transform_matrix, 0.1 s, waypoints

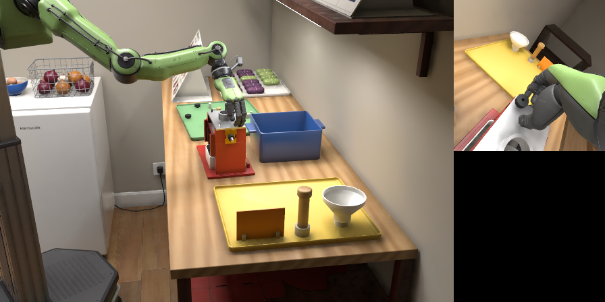R 471 -637 194, 3 -2 -100, -27 -96 1, 33, tips 15 22 124, 24 73 126, 6 68 124, -10 40 66. Base. Camera -498 -1822 763, 57 72 -40, 78 -62 -1
matrix: 0.962 -0.272 0.033 0.471 -0.271 -0.962 -0.025 -0.637 0.039 0.015 -0.999 0.194; gripper: 0.033; thumb: 0.015 0.022 0.124; index: 0.024 0.073 0.126; middle: 0.006 0.068 0.124; ring: -0.010 0.040 0.066
base: 0.000 0.000 0.000

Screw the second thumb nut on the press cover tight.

matrix: 0.977 -0.211 0.012 0.477 -0.211 -0.977 -0.019 -0.642 0.016 0.016 -1.000 0.194; gripper: 0.032; index: 0.023 0.068 0.125; middle: 0.007 0.071 0.125; ring: -0.010 0.040 0.065
base: 0.000 0.000 -0.001
